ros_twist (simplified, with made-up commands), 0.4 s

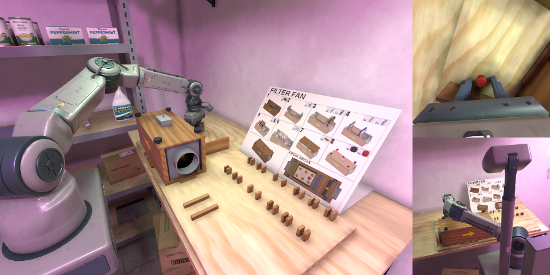R 607 304 35, 0 0 -100, -88 -47 0, 44. Base. Camera 210 -458 416, 46 78 -42, 85 -53 -4

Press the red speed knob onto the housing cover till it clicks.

twist: {linear: {x: -0.001, y: -0.002, z: -0.001}, angular: {x: 0.00, y: 0.00, z: 0.00}}
gripper: {position: 0.000}
cmd_vel: {linear: {x: 0.000, y: 0.000}, angular: {z: 0.000}}
